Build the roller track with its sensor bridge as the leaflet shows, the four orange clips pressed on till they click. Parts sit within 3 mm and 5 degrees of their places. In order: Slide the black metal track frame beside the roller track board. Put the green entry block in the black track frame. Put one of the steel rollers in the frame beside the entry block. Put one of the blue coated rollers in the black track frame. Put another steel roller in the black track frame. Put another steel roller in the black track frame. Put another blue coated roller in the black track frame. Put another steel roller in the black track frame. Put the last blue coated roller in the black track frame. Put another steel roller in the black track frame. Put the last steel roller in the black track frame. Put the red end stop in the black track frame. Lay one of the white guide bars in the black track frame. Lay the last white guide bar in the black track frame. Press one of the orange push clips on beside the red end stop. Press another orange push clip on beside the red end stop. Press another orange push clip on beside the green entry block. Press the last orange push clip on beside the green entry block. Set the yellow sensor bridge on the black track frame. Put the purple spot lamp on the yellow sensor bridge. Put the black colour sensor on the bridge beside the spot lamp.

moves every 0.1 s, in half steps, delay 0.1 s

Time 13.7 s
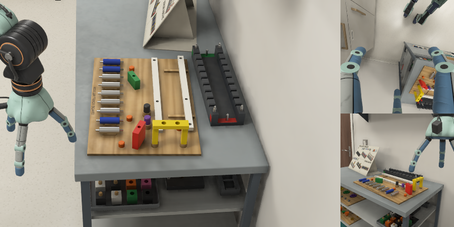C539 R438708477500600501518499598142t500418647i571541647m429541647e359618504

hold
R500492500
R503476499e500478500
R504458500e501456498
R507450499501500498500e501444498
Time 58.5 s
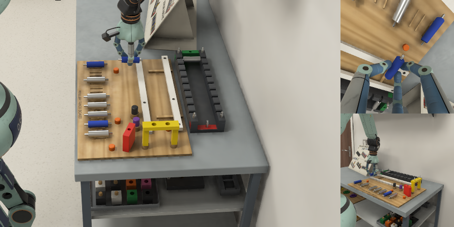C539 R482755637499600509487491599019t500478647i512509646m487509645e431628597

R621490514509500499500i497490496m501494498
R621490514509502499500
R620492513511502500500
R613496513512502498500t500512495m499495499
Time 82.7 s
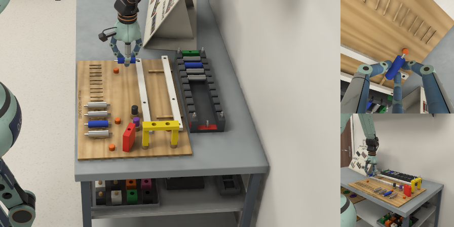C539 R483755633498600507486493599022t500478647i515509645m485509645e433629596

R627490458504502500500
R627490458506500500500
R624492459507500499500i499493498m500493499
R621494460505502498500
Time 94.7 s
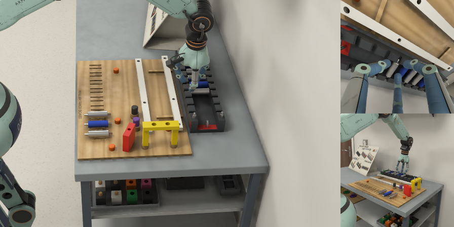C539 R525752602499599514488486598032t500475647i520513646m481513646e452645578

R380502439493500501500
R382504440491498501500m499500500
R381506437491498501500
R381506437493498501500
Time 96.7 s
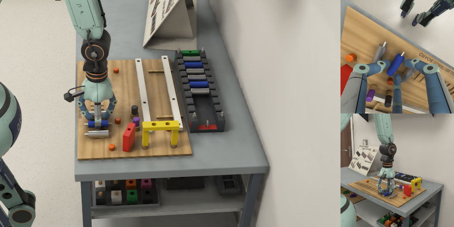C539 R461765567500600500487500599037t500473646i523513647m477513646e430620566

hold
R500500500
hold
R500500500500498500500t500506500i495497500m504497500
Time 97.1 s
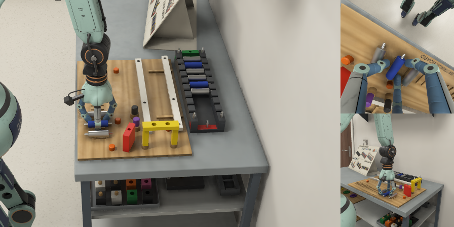C539 R460767567500600500487500599038t500473647i523514647m477514646e432621566

Rt500512500i490494500m510494500
hold
Rt500502498i497498498m503498498
Rt500504496i495496495m505496496
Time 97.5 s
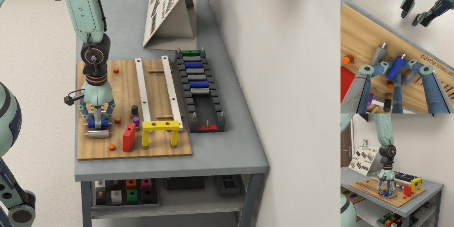C539 R460767567500600500486500599025t500479648i517511648m483511647e432621566

Rt500507495i492494494m507494494
hold
Rt500508497i493494497m507494497
Rt500508497i495493498m505494498
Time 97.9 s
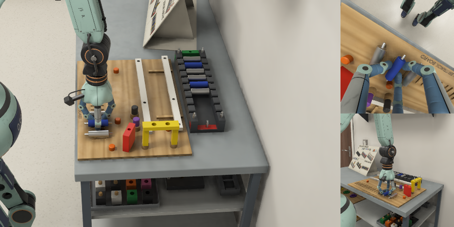C539 R460767567500600500486500599021t500479646i513511644m486511644e432621566

Ri497493498m503494498
Rt500508497
hold
hold
R502486501
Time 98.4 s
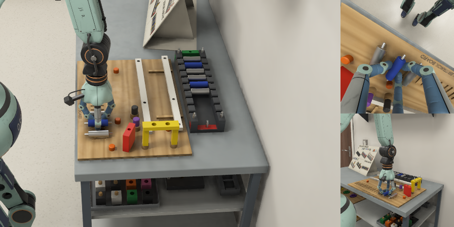C539 R460767567500600500486500599020t500480646i513511645m487511644e432621566

R506470502i498492498m502493498
R520452508i495494497m505495497
R541442516502500501500
R575448528504500500500
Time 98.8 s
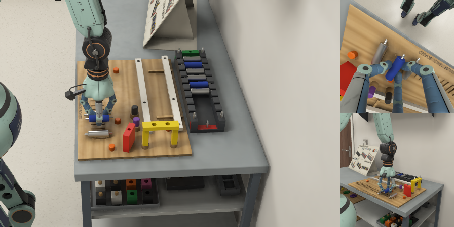C539 R462761568500600500486500599020t500479646i513510645m487510644e427618566

R603464539506500500500
R615480546506500502500
R619492548508502501500
R619498548508500501500
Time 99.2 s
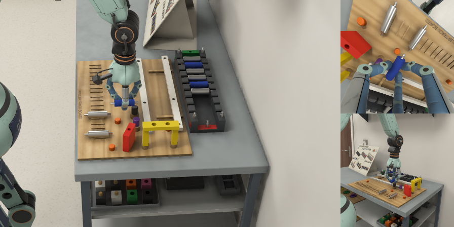C539 R482752576499600504486496599020t500479646i513510644m487510644e430620569

R619498548508500501500i496495497m503494498
R619498548507500499500
R619498548507500499500
R615502546507500499500
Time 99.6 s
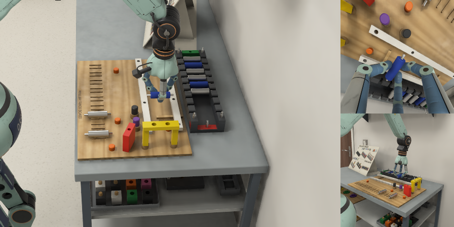C539 R511752588497599510486490599020t500479646i512510644m487510644e447636573

R610508542507502499500m505495498
R594516535507502499500
R571522528
R543524517503500499500
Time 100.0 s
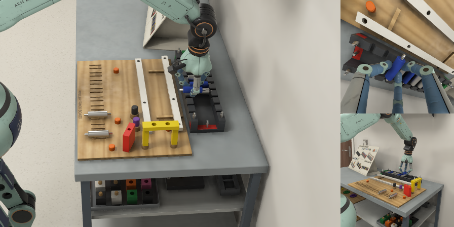C539 R533754597497599514487485598019t500479646i512510644m487510645e458655576

R520522508503500499500
R507514503
hold
hold
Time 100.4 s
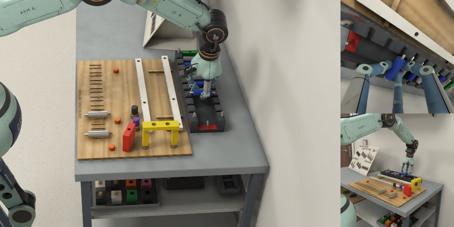C539 R537758599497599515487484598019t500479646i512510644m487510645e460660577

hold
R500510500501500498500
R500522500501500496500
R500526500
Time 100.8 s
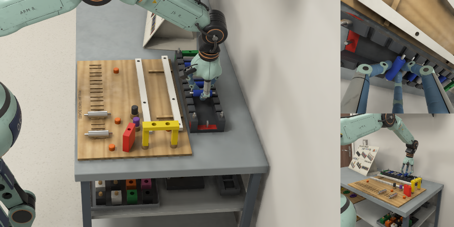C539 R537758599497599516487484598019t500479646i512510644m487510645e460659577

R500520500
R500512500
hold
hold
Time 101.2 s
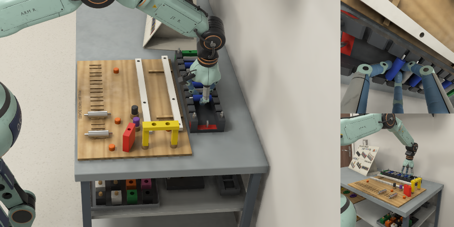C539 R537763599499599516487484598019t500479646i512510644m487510645e461661576

hold
hold
Rt500504499i498497499m502497499
Rt500499500i500500501m500500501
Rt500498500i502501500m498501500
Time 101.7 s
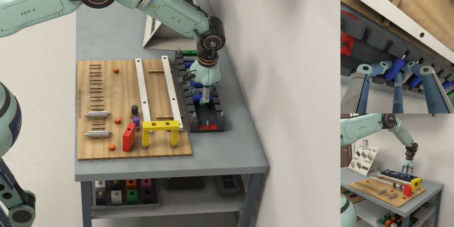C539 R537763599498599516487484598020t500478646i512510644m487510645e461661576

Rt500497500i503502500m497502500
hold
Rm498501500
Rt500501500i503501501
